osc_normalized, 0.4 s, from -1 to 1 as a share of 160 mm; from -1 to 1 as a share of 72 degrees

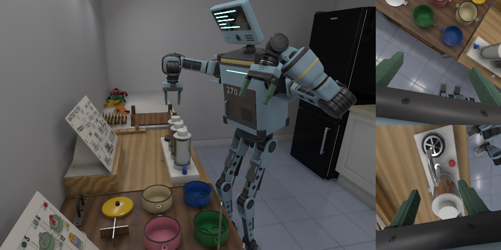R 408 -216 298, 1 1 -100, -93 35 0, 64. L 397 392 452, 44 -1 -90, 0 -100 1, 110. Base. Camera 1079 1010 654, -51 -79 -33, -85 53 1

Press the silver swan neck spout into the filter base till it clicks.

[-0.328, -0.426, 0.041, 0.000, 0.000, 0.000, -0.27, 0.000, 0.000, 0.000, 0.000, 0.000, 0.000, -1.00, 0.000, 0.000, 0.000]
